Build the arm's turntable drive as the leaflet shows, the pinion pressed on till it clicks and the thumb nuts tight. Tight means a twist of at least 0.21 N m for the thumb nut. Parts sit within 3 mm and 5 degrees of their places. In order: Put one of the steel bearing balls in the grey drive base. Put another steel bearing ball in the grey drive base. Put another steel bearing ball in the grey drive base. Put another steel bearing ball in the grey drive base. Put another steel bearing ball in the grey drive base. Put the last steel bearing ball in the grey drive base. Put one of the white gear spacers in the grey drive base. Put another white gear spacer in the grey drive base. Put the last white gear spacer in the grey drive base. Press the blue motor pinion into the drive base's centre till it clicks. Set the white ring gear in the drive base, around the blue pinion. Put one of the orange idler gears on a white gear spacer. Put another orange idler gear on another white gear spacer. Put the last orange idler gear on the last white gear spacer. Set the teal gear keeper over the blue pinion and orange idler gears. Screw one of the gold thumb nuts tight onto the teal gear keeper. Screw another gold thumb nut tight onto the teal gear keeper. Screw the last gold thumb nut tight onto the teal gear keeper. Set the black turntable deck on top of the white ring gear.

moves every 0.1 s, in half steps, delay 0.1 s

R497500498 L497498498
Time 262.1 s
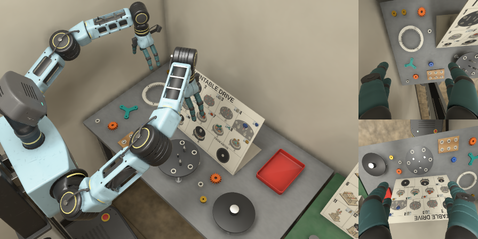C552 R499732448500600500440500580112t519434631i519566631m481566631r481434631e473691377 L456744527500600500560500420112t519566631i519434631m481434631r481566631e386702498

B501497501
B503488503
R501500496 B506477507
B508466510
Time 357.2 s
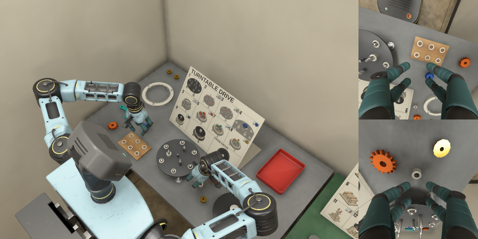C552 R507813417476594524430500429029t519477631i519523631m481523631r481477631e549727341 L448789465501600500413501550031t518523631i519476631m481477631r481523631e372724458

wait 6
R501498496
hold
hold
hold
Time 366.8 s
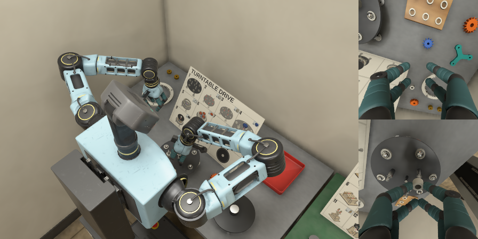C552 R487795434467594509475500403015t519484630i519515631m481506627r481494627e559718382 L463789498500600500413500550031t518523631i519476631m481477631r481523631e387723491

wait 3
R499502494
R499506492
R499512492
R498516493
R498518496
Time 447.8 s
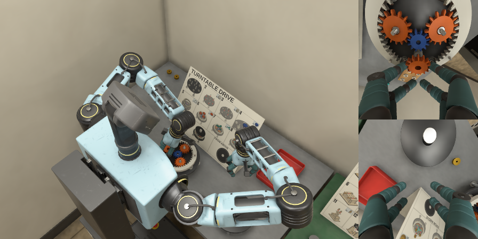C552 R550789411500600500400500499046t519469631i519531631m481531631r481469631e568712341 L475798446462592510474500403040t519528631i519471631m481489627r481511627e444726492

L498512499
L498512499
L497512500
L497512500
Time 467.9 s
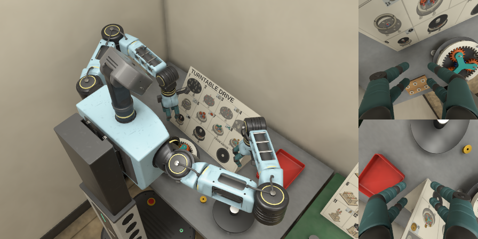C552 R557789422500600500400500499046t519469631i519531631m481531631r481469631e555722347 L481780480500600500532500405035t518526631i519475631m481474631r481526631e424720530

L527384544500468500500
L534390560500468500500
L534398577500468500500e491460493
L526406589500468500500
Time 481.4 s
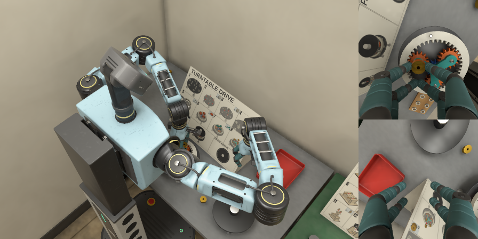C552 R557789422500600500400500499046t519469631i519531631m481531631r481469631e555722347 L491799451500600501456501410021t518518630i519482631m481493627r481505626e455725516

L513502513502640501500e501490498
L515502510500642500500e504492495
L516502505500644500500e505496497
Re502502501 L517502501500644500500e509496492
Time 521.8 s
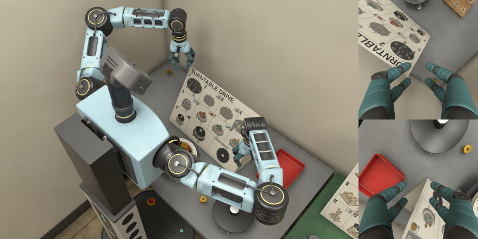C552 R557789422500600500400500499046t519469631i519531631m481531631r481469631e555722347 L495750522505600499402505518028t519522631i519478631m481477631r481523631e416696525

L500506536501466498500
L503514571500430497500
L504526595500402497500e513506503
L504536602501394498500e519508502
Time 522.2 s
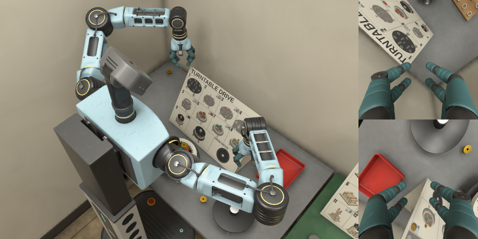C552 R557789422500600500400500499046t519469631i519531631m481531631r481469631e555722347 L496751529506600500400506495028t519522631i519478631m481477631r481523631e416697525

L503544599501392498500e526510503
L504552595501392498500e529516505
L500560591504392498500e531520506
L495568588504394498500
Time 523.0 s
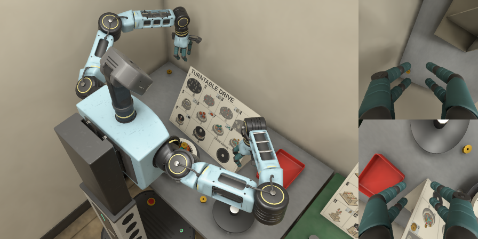C552 R557789422500600500400500499046t519469631i519531631m481531631r481469631e555722347 L496772560502600506470506405028t519522631i519478631m481477631r481523631e424705527

L438602569e481562518
L433604567e478564516
L429604564
L429604564
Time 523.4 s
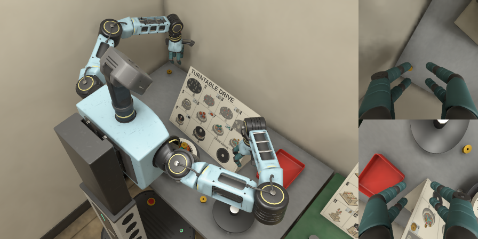C552 R557789422500600500400500499046t519469631i519531631m481531631r481469631e555722347 L486789572502600506479507402028t519522631i519478631m481477631r481523631e422714530

L432600561
L437594555
L447582545
L457568535
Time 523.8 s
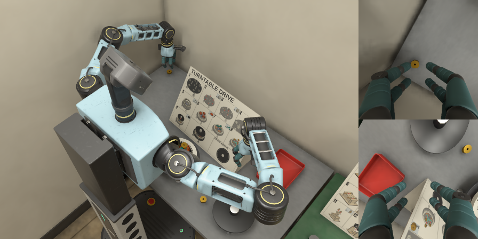C552 R557789422500600500400500499046t519469631i519531631m481531631r481469631e555722347 L475807584502600506479507402028t519522631i519478631m481477631r481523631e420726532

L474550520
L487534510
L496518502
L498508499
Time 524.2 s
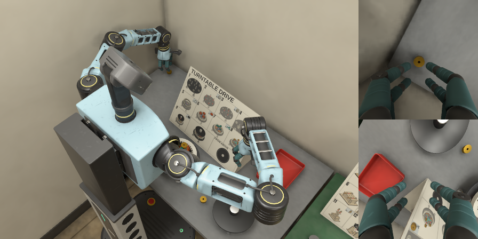C552 R557789422500600500400500499046t519469631i519531631m481531631r481469631e555722347 L472814587502600507479507403028t519522631i519478631m481477631r481523631e421731531

hold
hold
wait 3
L498502499t500503500i500496500m500497500r500503500
L496508499
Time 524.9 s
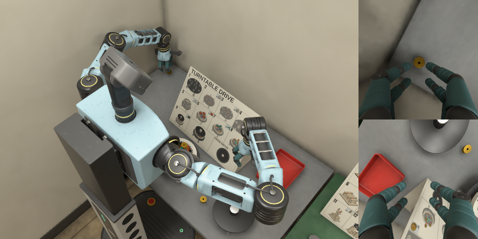C552 R557789422500600500400500499046t519469631i519531631m481531631r481469631e555722347 L472815587502600507479507403028t519522631i519478631m481477631r481523631e421731531

L493518499
L493528499501502498500
L493530499
L494530498
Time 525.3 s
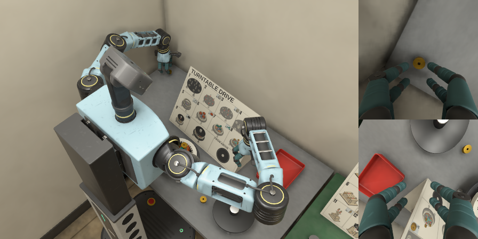C552 R557789422500600500400500499046t519469631i519531631m481531631r481469631e555722347 L471819587502600507478508403035t519525631i519474631m481475631r481526631e422734531

L497522498
L500514497
L498508499
L498502499
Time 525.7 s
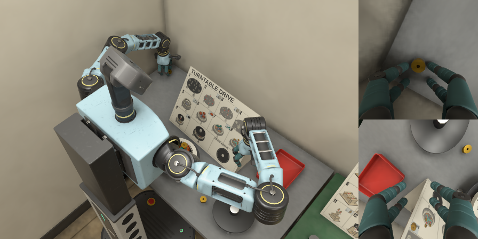C552 R557789422500600500400500499046t519469631i519531631m481531631r481469631e555722347 L471822587502600507478508403035t519525631i519474631m481474631r481526631e422735531

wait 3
Lt500494500i500505500m500506500r500495500
Lt500498500i500503500m500503500r500497500
Lt500492498i500512497m500512497r500488497
Lt500487495i500520493m500520493r500479493
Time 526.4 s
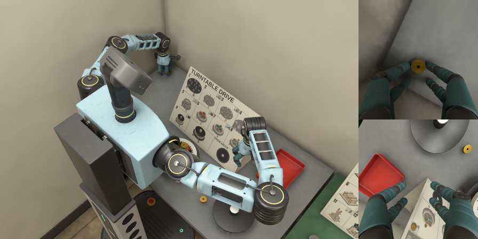C552 R557789422500600500400500499046t519469631i519531631m481531631r481469631e555722347 L471822587502600508478508403029t519522631i519477631m481478631r481523631e423736530

Lt500485495i500522492m500522492r500478492
Lt500486496
Lt500485496i500521493
L500496497t500486495i500521492r500493497
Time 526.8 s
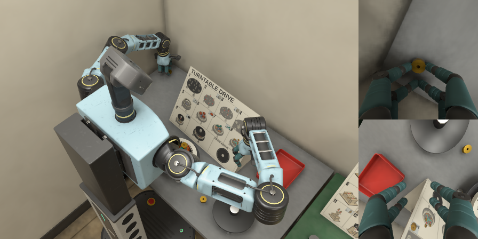C552 R557789422500600500400500499046t519469631i519531631m481531631r481469631e555722347 L471822587502600508478508403021t519519630i519481630m481494626r481506626e423736530

L500494497
L498490499
L498484499
L498474499e500482503
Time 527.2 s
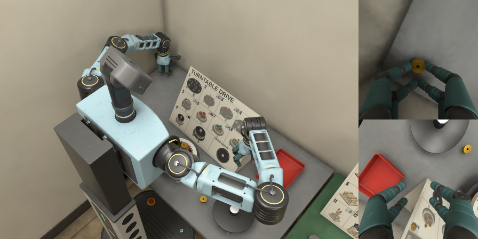C552 R557789422500600500400500499046t519469631i519531631m481531631r481469631e555722347 L471822587502600508478508403021t519518630i519481630m481494626r481506626e422735531

L497470498
L497470498
L497476498
L498484499
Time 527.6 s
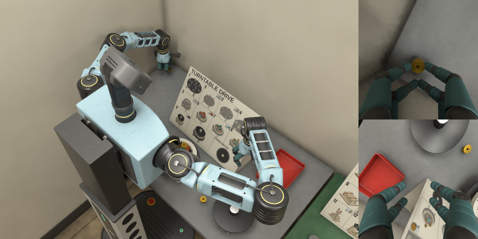C552 R557789422500600500400500499046t519469631i519531631m481531631r481469631e555722347 L471817587502600508478508403021t519518630i519481630m481494626r481506626e421731531

hold
L500496497
hold
hold
hold
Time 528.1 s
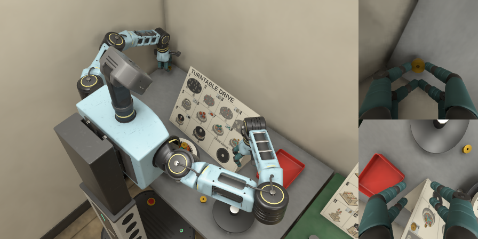C552 R557789422500600500400500499046t519469631i519531631m481531631r481469631e555722347 L471816587502600508478508403021t519518630i519481630m481494626r481506626e421731531

hold
L506498492
L516496482
L536492464
L554484448
L569466435
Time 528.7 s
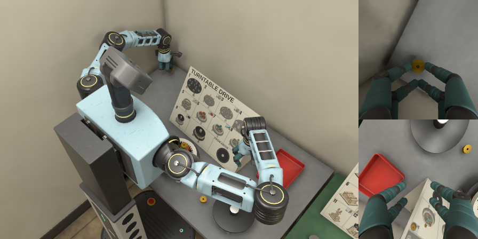C552 R557789422500600500400500499046t519469631i519531631m481531631r481469631e555722347 L473815585502600508478508403021t519518630i519481630m481494626r481506626e421730531

Re502498501 L575448427e522462497
L568422429e520448498
L558404436
L544388443
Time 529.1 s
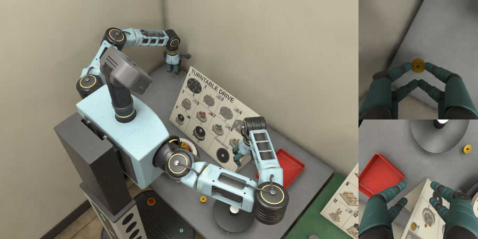C552 R557789422500600500400500499046t519469631i519531631m481531631r481469631e555722347 L485808573502600508478508403021t519518630i519481630m481494626r481506626e423724531

L535380446497496500500
L528378445497492500500
L523378444499486502500e499442489
L520380442499484502500i500522491e501440486
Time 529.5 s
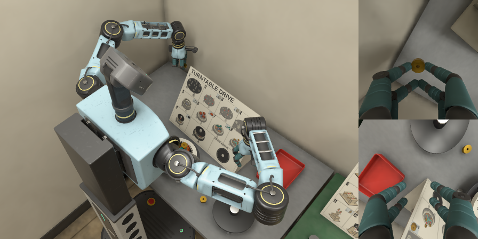C552 R557789422500600500400500499046t519469631i519531631m481531631r481469631e555722347 L492789564503600508479508402021t519518630i519481630m481494626r481506626e422714530

L518380438499482502500
L515382436499482502500
L513382431497482500500
L508392422498482499500
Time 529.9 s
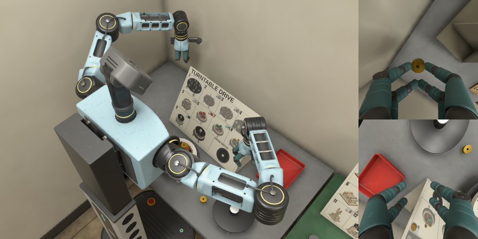C552 R557789422500600500400500499046t519469631i519531631m481531631r481469631e555722347 L496769553501600508489509401021t519518630i519481630m481494626r481506626e421704528

L502406410497482500500e496450479
L491436394499482502500
L481470381499482502500
L471504375499482502500
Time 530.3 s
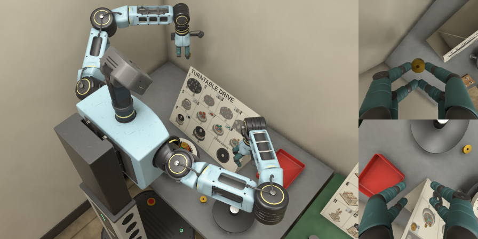C552 R557789422500600500400500499046t519469631i519531631m481531631r481469631e555722347 L496752537501600509501509400021t519518630i519481630m481494626r481506626e418695524

L464528378497482500500
L460542379497482500500e482490496
L460548379497482500500e489488494
L460550379497482500500e501488493
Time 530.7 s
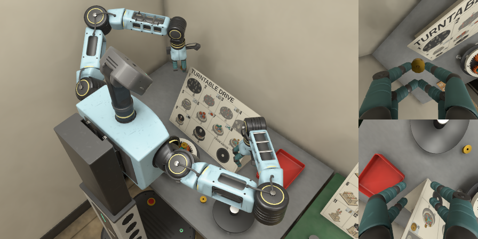C552 R557789422500600500400500499046t519469631i519531631m481531631r481469631e555722347 L491755519500600509510509401021t519518630i519481630m481494626r481506626e415694524

L460554382497482500500e511490493
L465562396497482500500
L471570414497484500500
L479572440497486500500
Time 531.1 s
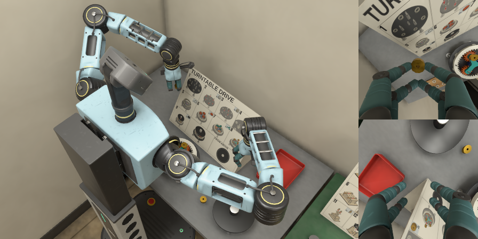C552 R557789422500600500400500499046t519469631i519531631m481531631r481469631e555722347 L484765499499600509520509402021t519518630i519481630m481494626r481506626e416691522

L486568463497488500500t500488496i500523490
L492552481
L495536491
L497518498498498499500
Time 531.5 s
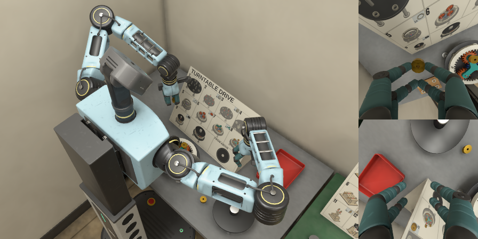C552 R557789422500600500400500499046t519469631i519531631m481531631r481469631e555722347 L482777491498600508527508404021t519518630i519481630m481494626r481506626e422694523

hold
hold
hold
hold
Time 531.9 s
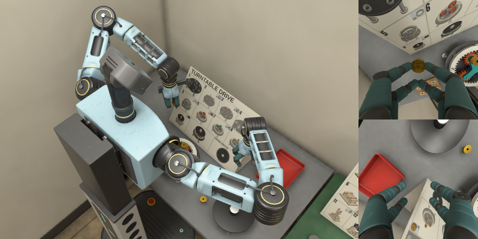C552 R557789422500600500400500499046t519469631i519531631m481531631r481469631e555722347 L481778491498600508528508404021t519518630i519481630m481494626r481506626e422694523

B494495500
B483488500
B471479501
B462472501
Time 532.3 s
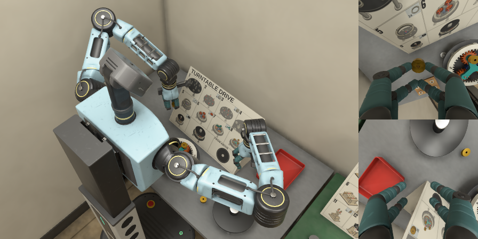C552 R556789418500600499400500499046t519469631i519531631m481531631r481469631e554722343 L481779487498600507528507404021t519518630i519481630m481494626r481506626e421694519

B455467501
B451466501
B452466502
B456468502
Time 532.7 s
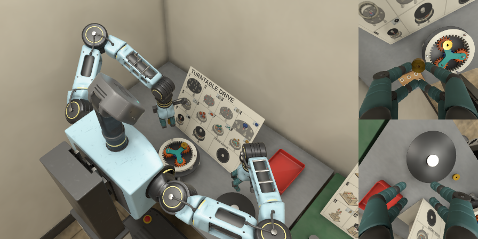C552 R552789393500600500400500498046t519469631i519531631m481531631r481469631e551722321 L477778461498600508528508404021t519518630i519481630m481494626r481506626e417694497

B463473501
B473480500
B485489500
L498502506
